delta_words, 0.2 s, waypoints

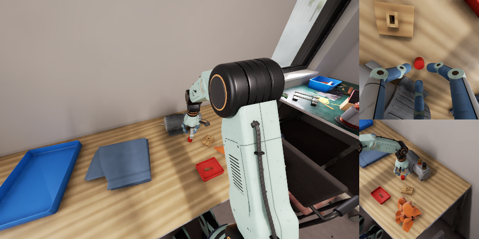R 68 538 508, 0 100 -1, -87 -1 -49, 37, tips 0 -27 146, 23 13 147, -23 13 146. Base. Head -34 40. Camera 608, 0 64 77, 100 0 0

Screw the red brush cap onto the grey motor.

R down 10 near 1 ccw 2 open 1t500500500i501500500m500500500 B500500500
